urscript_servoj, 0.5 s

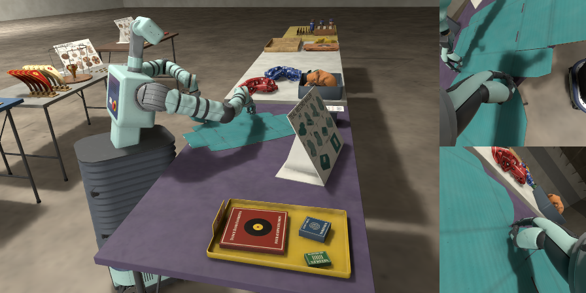R joints 76 27 -54 68 62 -62 45, 681 -9 2, 8 5 -100, 88 47 9, 0, tips 27 66 80, 25 93 102, 4 34 54. L joints 84 60 -75 128 93 -85 70, 408 105 27, -25 24 -94, -67 65 35, 0, tips 27 -66 79, 25 -93 102, 5 -34 53. Torso joints 155. Base. Camera -257 -1576 698, 38 82 -43, 89 -45 -6
servoj([1.3349, 0.4686, -0.9485, 1.1823, 1.0849, -1.0859, 0.7784]) # right
rq_move(255) # right
set_thumb([0.027, 0.066, 0.080]) # right
set_index([0.025, 0.093, 0.102]) # right
set_middle([0.004, 0.034, 0.054]) # right
servoj([1.4612, 1.0412, -1.3071, 2.2327, 1.6214, -1.4792, 1.2163]) # left
rq_move(255) # left
set_thumb([0.027, -0.066, 0.079]) # left
set_index([0.025, -0.093, 0.102]) # left
set_middle([0.005, -0.034, 0.053]) # left
set_torso([0.155])
set_base([0.000, 0.000, 0.0000])

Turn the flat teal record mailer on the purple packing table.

servoj([1.3260, 0.5206, -0.9207, 1.1276, 1.1637, -1.0329, 0.6249]) # right
set_thumb([0.027, 0.066, 0.079]) # right
set_index([0.024, 0.091, 0.103]) # right
servoj([1.4190, 1.1023, -1.2684, 2.1458, 1.6299, -1.4081, 1.0447]) # left
set_index([0.024, -0.092, 0.103]) # left
set_base([0.000, 0.000, -0.0001])
